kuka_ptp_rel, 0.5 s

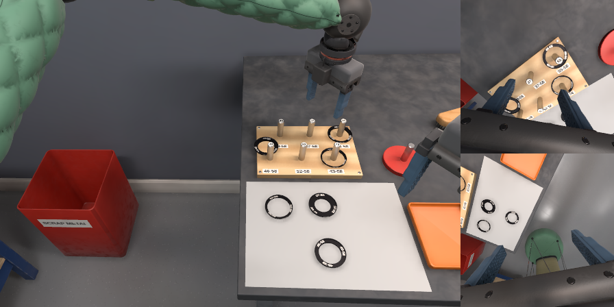R joints 109 36 -85 113 -70 98 -100, 640 -48 1109, 0 0 -100, 0 -100 0, 110. L joints 118 43 -122 93 109 -77 42, 845 293 944, -1 0 -100, 0 -100 0, 72. Torso joints 537. Camera 341 -50 1441, 37 54 -75, 80 -60 -4

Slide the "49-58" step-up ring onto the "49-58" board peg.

R: PTP_REL {A1 0.02, A2 0.01, A3 0.00, A4 0.15, A5 -0.02, A6 -0.03, A7 0.15}
L: PTP_REL {A1 -3.98, A2 -4.92, A3 0.87, A4 -6.11, A5 0.24, A6 1.57, A7 -0.93}
SET_torso({t1 0.8})
